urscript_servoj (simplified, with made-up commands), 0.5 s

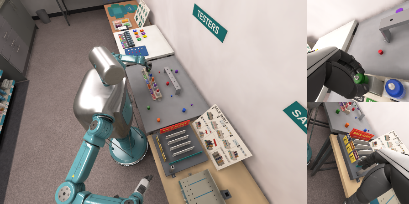R joints 124 116 -114 108 113 -81 -67, 280 -484 188, 0 0 -100, 50 86 0, 96, tips 15 -12 123, 21 106 124, 4 106 125. L joints 129 131 -136 131 25 -82 79, 248 555 97, 0 0 -100, -38 -92 0, 22, tips 15 -28 124, 24 -65 125, 6 -65 125. Torso joints 342. Base. Camera 355 -535 1114, -4 56 -83, 100 4 -2
right: servoj([2.1699, 2.0195, -1.9859, 1.8769, 1.9721, -1.4062, -1.1686])
right: rq_move(0)
right: set_thumb([0.015, -0.012, 0.123])
right: set_index([0.021, 0.106, 0.124])
right: set_middle([0.004, 0.106, 0.125])
left: servoj([2.2532, 2.2805, -2.3733, 2.2882, 0.4419, -1.4333, 1.3783])
left: rq_move(195)
left: set_thumb([0.015, -0.028, 0.124])
left: set_index([0.024, -0.065, 0.125])
left: set_middle([0.006, -0.065, 0.125])
set_torso([0.342])
set_base([0.000, 0.000, 0.0000])

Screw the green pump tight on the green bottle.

right: servoj([2.1704, 2.0195, -1.9822, 1.8775, 1.9728, -1.4091, -1.1665])
left: servoj([1.7382, 2.2469, -2.0701, 2.1163, 1.0414, -0.6025, 0.4040])
left: rq_move(241)
left: set_thumb([0.017, -0.045, 0.119])
left: set_index([0.022, -0.058, 0.124])
left: set_middle([0.006, -0.057, 0.123])
set_torso([0.341])
set_base([0.000, 0.000, 0.0001])
